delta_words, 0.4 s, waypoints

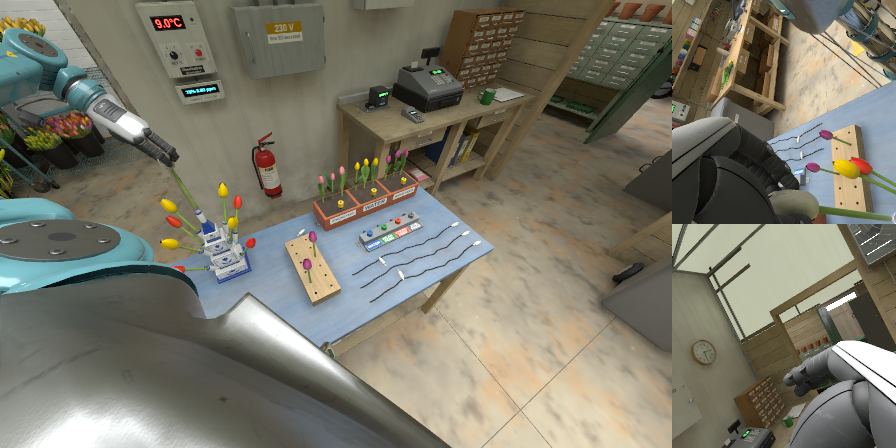R 361 -77 179, -33 22 92, 88 -27 38, 96, tips 15 -12 123, 21 106 124, 4 106 125. L -408 295 465, 12 96 27, -92 1 40, 20, tips 15 -29 124, 21 -65 125, 4 -64 125. Base. Head 34 49. Camera 778, 0 75 66, 100 0 0

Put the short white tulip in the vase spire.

R away 1 L left 3 down 9 near 1 ccw 1 close 15t500497499i500503499m500501500 B500500500
